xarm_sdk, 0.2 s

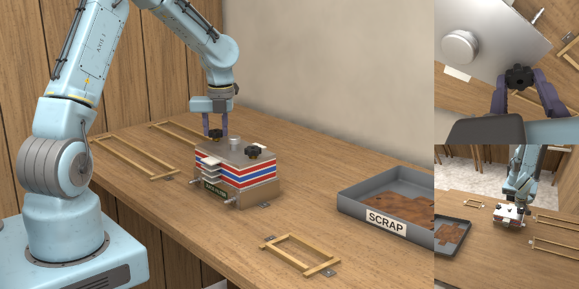R 532 123 140, 0 0 -100, -74 67 0, 35. Base. Camera -273 -1059 634, 52 78 -35, 82 -57 -5
arm.set_servo_cartesian([531.9, 122.7, 140.2, 180.0, -0.1, -132.3])
arm.set_gripper_position(413)
base.move(0.0, 0.0, 0.0)

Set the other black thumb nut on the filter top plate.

arm.set_servo_cartesian([528.3, 120.0, 140.2, 180.4, 0.1, -145.3])
arm.set_gripper_position(0)
